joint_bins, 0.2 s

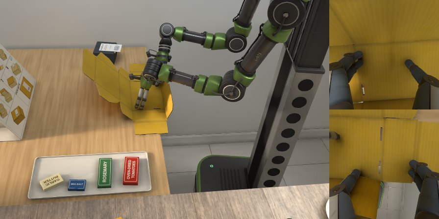R joints 4 3 95 43 -95 67, 531 -160 26, 32 8 -94, 30 -95 2, 110, tips 0 -64 146, 12 63 147, -12 63 147. L joints -16 12 82 36 -72 97, 584 27 19, 26 1 -97, 1 -100 -1, 95, tips 0 57 146, 12 -55 147, -12 -55 147. Torso joints 721. Base. Camera 462 1388 1096, 0 -77 -64, -100 -4 5

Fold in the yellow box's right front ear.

126 129 127 125 124 135 224 128 128 128 128 128 128 128 128 128 128 128 128 128 128 128 196 128 128 128 128 128 128 128 128 128 128 128 128 128
